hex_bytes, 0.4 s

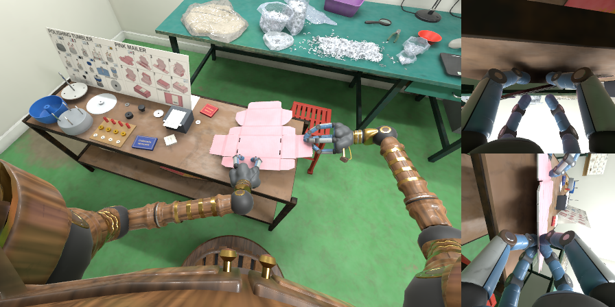R 350 749 529, -88 41 23, -10 -65 76, 4, tips 0 -11 176, 12 2 176, 2 12 176, -10 0 176. L 73 812 435, 13 57 81, -76 58 -28, 48, tips 0 34 179, 33 0 179, 0 -34 179, -34 0 179. Base. Camera 855, 0 85 52, 100 0 0

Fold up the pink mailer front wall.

73F74784D800800800FFF8008008008008008007F980D8078008008008007FC80A7E3831804C11800800800800800800800800800800800800800800800
